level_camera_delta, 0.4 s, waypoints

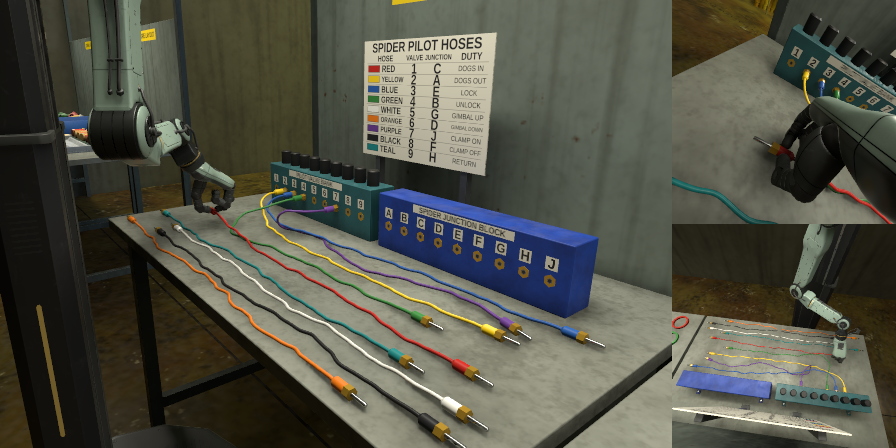R -344 385 1373, -12 99 8, 82 5 56, 3, tips 22 39 128, 25 69 131, 8 54 77, -13 51 68. Base. Camera 415, 0 29 96, 100 0 0

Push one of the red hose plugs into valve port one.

R500489501500501500497t501510496i502491496m500500500r500500500 B500500500
